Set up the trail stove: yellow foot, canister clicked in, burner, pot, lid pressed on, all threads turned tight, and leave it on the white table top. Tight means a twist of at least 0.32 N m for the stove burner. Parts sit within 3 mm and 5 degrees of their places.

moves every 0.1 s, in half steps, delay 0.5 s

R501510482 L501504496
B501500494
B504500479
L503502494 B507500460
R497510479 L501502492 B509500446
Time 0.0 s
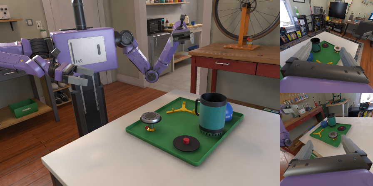C522 R443563458596528498495509401094e312533469 L551541515487522403402511516094e516602573

B509500443
B508500450
B506500466
B503500485
R503508484 L506502501
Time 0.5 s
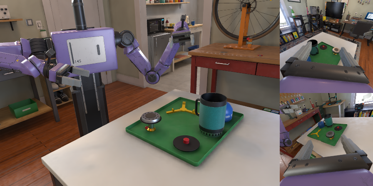C522 R434563453595528488485509402094e304533478 L547542499478522405404511525094e518602560

hold
hold
R497510481
hold
hold
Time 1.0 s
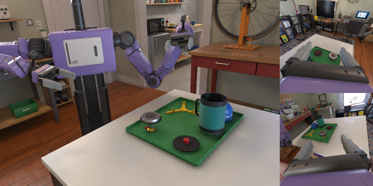C522 R423563449594528478475509404094e297533488 L540542483467522408407511536094e518602547

hold
L503490505500500502500
L506474515501500506500
L512446538500502514500
L517424559498502524500
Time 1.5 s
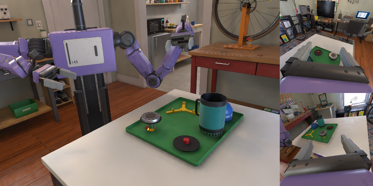C522 R423563449594528478475509404094e297533487 L540542483468522408407511535094e518602547

L517412584493504531500
L514412600490504539460
L511420615482506546460
L510430623477508551460
L509446629471510554479
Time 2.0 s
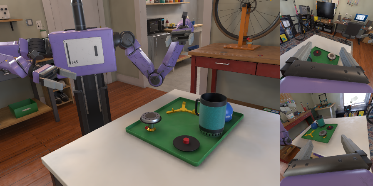C522 R423563449594528478475509404094e297533487 L542533490466519408407504536094e523598546

L508458627467510553500e505486468
L507472619463510553500e499486459
L507482607461510550500e499480447
L509492595457512550500e497470433
R497510481 L510500585456514547500e500460427
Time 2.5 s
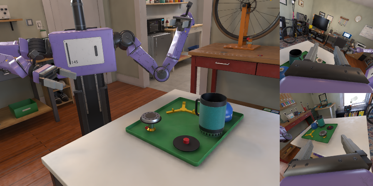C522 R423563449594528478475509404094e297533487 L544516513460497409411480540041e528592543

L509506579456514545500e500450425
L510512577454516543500
L506518576452518543500
L504526574451520541500
L501534569451522539500
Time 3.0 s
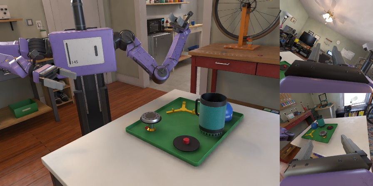C522 R423563449594528478475509404094e297533487 L545510542463450422428461558040e524590527

L500542563450524534500
L499548557450524532500
L496554550448526530500
L493560543449526528500
L492566535447526526500
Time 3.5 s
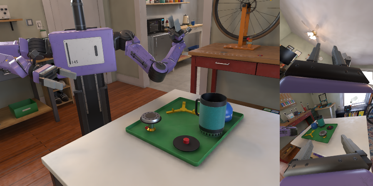C522 R423563449594528478475509404094e297533487 L546515560477416452450467580040e520578509

L490570525447524524500
L489572516446524521500
L487574506444524519500
L487576496444524519500
L486578486442524517500
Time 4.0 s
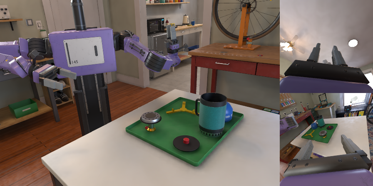C522 R423563449594528478475509404094e297533487 L544527572494400493473495596040e516559497

L485580477442524517500
L485578469443522515500
L484578463443520515500
L485580455442520517500
L484584449444520519500
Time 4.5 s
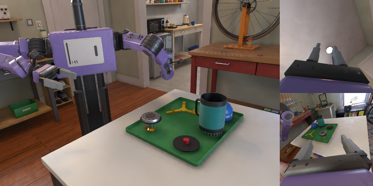C522 R423563449594528478475509404094e297533487 L540544573513408536489535593040e513538492

L481588440444520519500
L480590434442518521500
L479590428442518521500
L482588424442516521500
L485584420444514521500
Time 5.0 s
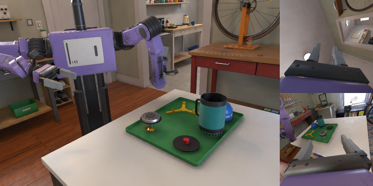C522 R423563449594528478475509404094e297533487 L536562565533436569496573569040e512520495

L487580417443512523500
L490576413443512523500
L493572410441510525500
L497568406441510525500
L502564403441508527500
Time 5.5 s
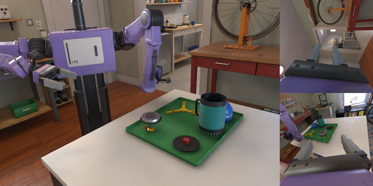C522 R423563449594528478475509404094e297533487 L531581549551479583490595530040e516512501

L506558402443508527500
L512554401443508529500
L518548402441508529500
L524544403441508529500
L531536408443508527500
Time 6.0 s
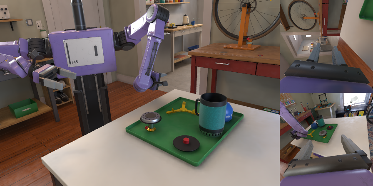C522 R423563449594528478475509404094e297533487 L529596528558528577473595486040e524509510

L539532413443508527500
L546528420443508525500
L553526424441510525500
L558526429440512522500
L560528433440514519500e541558657
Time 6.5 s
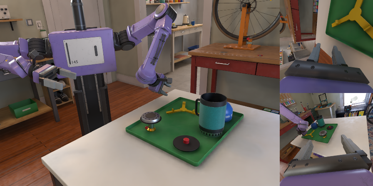C522 R423563449594528478475509404094e297533487 L532605506551570550453571448040e536510525

L551530439445516513500e518528625
L543528448450516508500e486456575
L537522459457512505500e464408537
L537516474461508502500e453392517
L534512489470506499500e457410517
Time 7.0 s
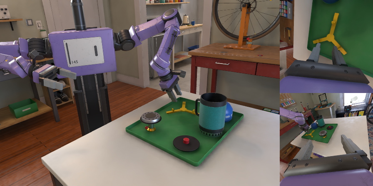C522 R423563449594528478475509404094e297533487 L545608490538592507438531428040e547519550

L529510499478504496500e463430518
L520508501486504498500e470448521
hold
hold
hold
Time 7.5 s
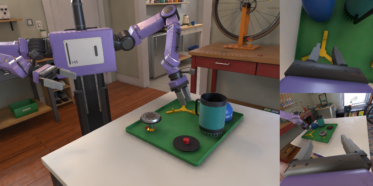C522 R423563449594528478475509404094e297533487 L553611482534590472431504427040e543508555

L503504494
hold
L505512493e489482518
L508526489e489484502
L510540486502500498500e494490489
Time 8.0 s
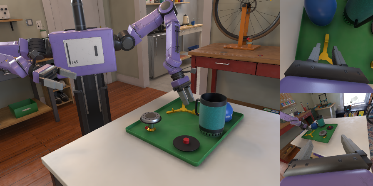C522 R423563449594528478475509404094e297533487 L556612483534587466430499428040e541505554

L515550484e499498484
L515548484e503504494
L512538486e503506507
L508524489e503500521
L506514491e500492526
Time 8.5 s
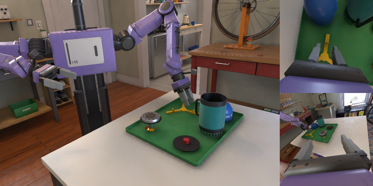C522 R423563449594528478475509404094e297533487 L556615483535588466430500428040e541505551

Le497486528
hold
hold
L503504494500500500460
hold
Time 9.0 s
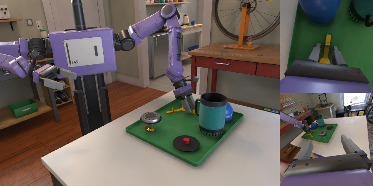C522 R423563449594528478475509404094e297533487 L558622481535588467430500428040e543510545

hold
hold
hold
hold
hold
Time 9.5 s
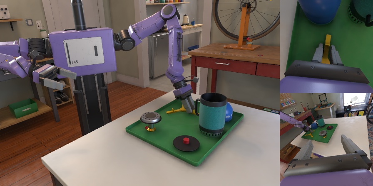C522 R423563449594528478475509404094e297533487 L558622481535588466430500428015e543510546

hold
L505506493
L506506491
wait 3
L503492492
L499474492
L486448484
L466432472500504498500
L443432454502510498500
L421444438502514500500
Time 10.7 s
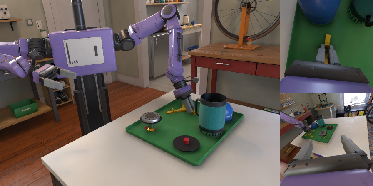C522 R423563449594528478475509404094e297533487 L558623481535588466430500428015e543510545

L408460428502520500500
L405468426500522500500e463460488
L403472425500524500500
L401474427500524500500
L399476427500524502500
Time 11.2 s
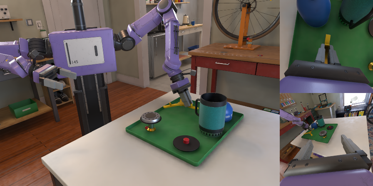C522 R423563449594528478475509404094e297533487 L553611477535587465429500430015e537501544

L399478425500524502500
L399480423500524502500e461476475
L399484423500524500500
L399486425500524500500
L397488424500524500500
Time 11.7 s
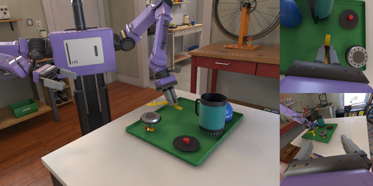C522 R423563449594528478475509404094e297533487 L528602460528588460417501444015e528495530

L397490424500524502500
L399494425500524502500
L399500423500524502500e453496468
L397504422500524500500
L397514422500526500500
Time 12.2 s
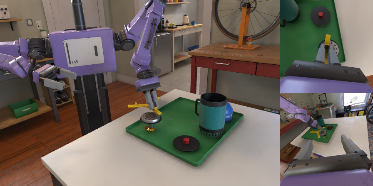C522 R423563449594528478475509404094e297533487 L504598444520588456408501460015e519495517

L399522425500524500500
L404540428498524502500
L412558431498522502500
L425580441498518502500
L439594449500512500500
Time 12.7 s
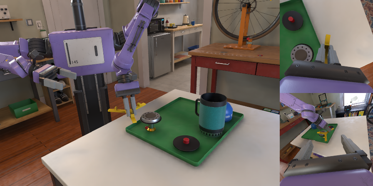C522 R423563449594528478475509404094e297533487 L480597427511588454402501478015e507501503

L461594463498508500500
L480582474
L495562483e479502494
L500542488
L502524490
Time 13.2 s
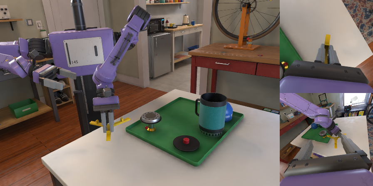C522 R423563449594528478475509404094e297533487 L460609413503588452400500495015e496517490

hold
hold
hold
L500504490
hold
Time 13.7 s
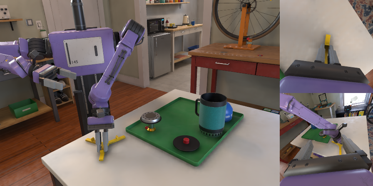C522 R423563449594528478475509404094e297533487 L456624410501587451400500498015e492525486

hold
hold
hold
R499510482 L499502492
hold
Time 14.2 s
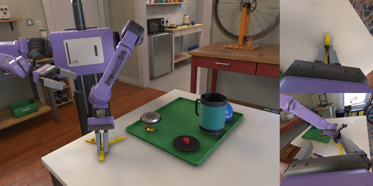C522 R423563449594528478475509404094e297533487 L456624410501587451400500497015e492525486

hold
hold
L499502492500500500525
hold
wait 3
L505494497502500500500
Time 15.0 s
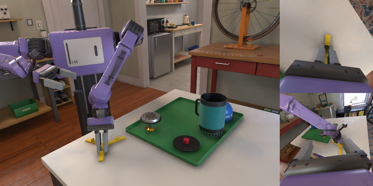C522 R423563449594528478475509404094e297533487 L456624410502587451400500497015e492525486

L513482504502500500520
L536462514502498500500
L561446524500496500500
L586436530500492500500
L599438537500486500500
L609442538502482500500
